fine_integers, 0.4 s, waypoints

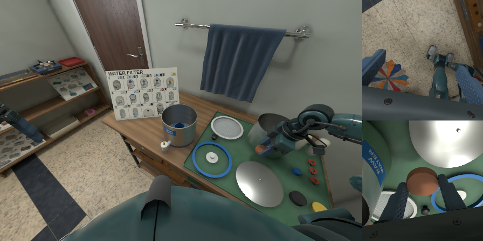R 336 -388 125, 14 15 -98, -76 65 -1, 48. L 350 398 304, 1 0 -100, 18 -98 0, 110. Base. Head -8 45. Camera 110 -12 564, 70 -10 -70, -14 -99 0
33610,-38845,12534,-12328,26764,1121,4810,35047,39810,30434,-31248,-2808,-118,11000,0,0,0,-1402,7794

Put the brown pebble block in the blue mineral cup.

41520,-27491,16171,-15711,24981,1527,3812,35056,39831,30416,-31257,-2810,-115,11000,-2,-2,-1,-1389,7797
